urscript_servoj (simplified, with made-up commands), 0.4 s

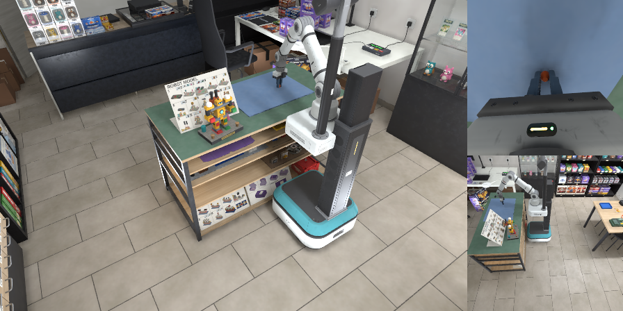R joints 11 46 97 1 37 -23, 617 -107 22, 0 1 -100, 19 -98 0, 17. Torso joints 500. Base. Camera -994 1189 1120, 66 -36 -65, -51 -86 -4
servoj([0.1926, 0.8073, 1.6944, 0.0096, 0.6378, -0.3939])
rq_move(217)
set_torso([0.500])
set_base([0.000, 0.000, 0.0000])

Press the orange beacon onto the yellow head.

servoj([0.1687, 0.6859, 1.7264, 0.0080, 0.7271, -0.3769])
rq_move(254)
